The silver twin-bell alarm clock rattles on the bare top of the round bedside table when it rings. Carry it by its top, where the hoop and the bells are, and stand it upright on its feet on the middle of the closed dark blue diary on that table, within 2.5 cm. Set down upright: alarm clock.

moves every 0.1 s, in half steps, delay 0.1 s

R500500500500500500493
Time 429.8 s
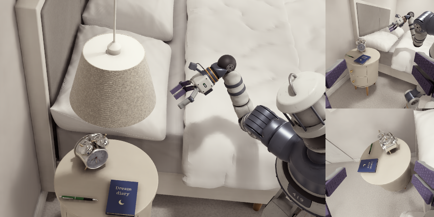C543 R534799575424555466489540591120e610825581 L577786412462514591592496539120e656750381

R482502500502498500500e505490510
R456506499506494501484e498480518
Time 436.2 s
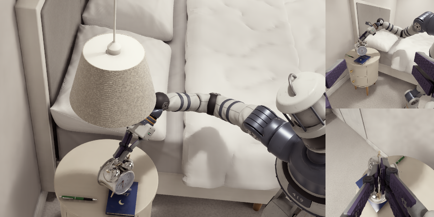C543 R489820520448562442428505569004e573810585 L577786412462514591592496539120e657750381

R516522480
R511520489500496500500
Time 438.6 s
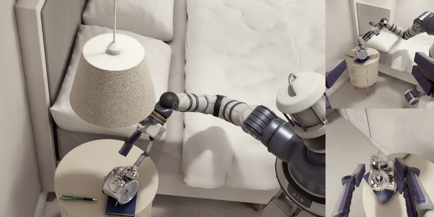C543 R499815524449562440426504568068e580812587 L577785412462514591592496539120e657750381

R539442546500500498510
R534452538
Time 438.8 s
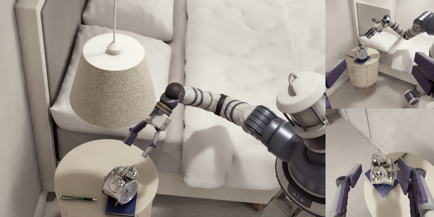C543 R504808529448562440427505568078e582812588 L577786412462514591592496539120e656750381

R523468524
R509486511
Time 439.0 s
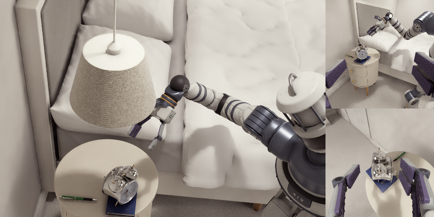C543 R506804532449562440427505568078e583812588 L577786412462514591592496539120e656750381

R500496502
hold
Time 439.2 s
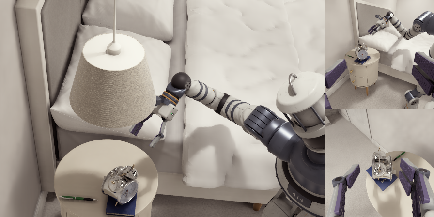C543 R506804532449562440427505568078e583812588 L577786412462514591592496539120e657750381

hold
hold
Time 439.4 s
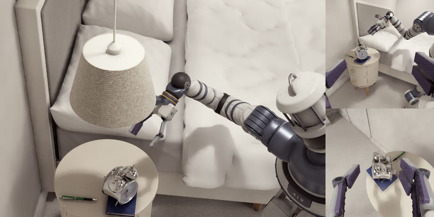C543 R506804532449562440427505568078e583812588 L577786412462514591592496539120e657750381

hold
hold
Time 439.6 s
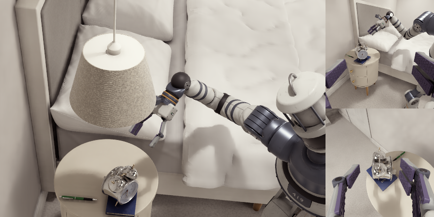C543 R506804532449562440427505568078e583812588 L577786412462514591592496539120e657750381

hold
hold
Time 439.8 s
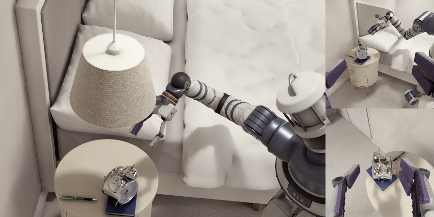C543 R506804532449562440427505568078e583812588 L577786412462514591592496539120e657750381

hold
hold
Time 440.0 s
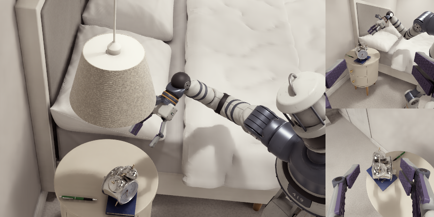C543 R506804532449562440427505568078e583812588 L577786412462514591592496539120e657750381

hold
hold
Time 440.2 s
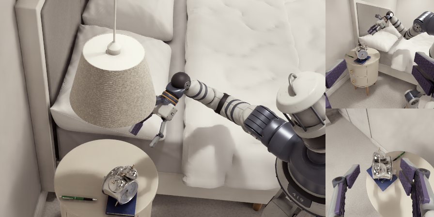C543 R506804532449562440427505568078e583812588 L577786412462514591592496539120e657750381

hold
hold
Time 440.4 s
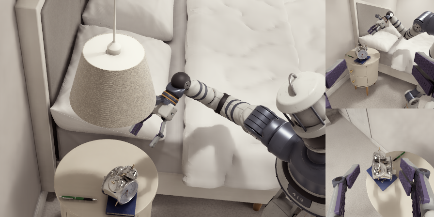C543 R506804532449562440427505568078e583812588 L577786412462514591592496539120e657750381

hold
hold
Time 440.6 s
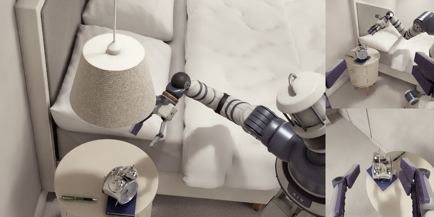C543 R506804532449562440427505568078e583812588 L577786412462514591592496539120e657750381

done
